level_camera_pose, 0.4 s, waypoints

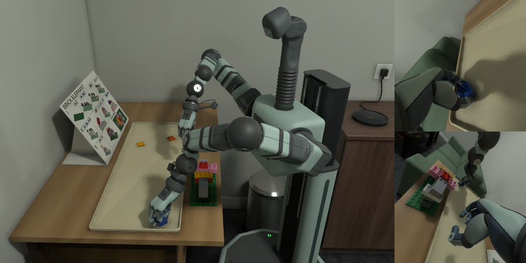R -34 679 1179, 1 100 -1, -39 -1 -92, 13, tips 14 21 91, 14 58 92, 5 36 63, -8 34 56. L -118 784 856, 0 100 -1, 78 0 63, 27, tips 13 -19 104, 20 -59 105, 5 -59 105, -8 -34 54. Base. Camera 1586, 0 48 88, 100 0 0
R492670545501600499461499408013t500500500i500500500m500500500r500500500 L471696464500600499578500563027t500500500i500500500m500500500r500500500 B500500500

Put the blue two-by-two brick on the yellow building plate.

R480672573501600500436501424026t499491500i499509500 L478685472500600499586500551012t503473490i498516496m500514495r500500497
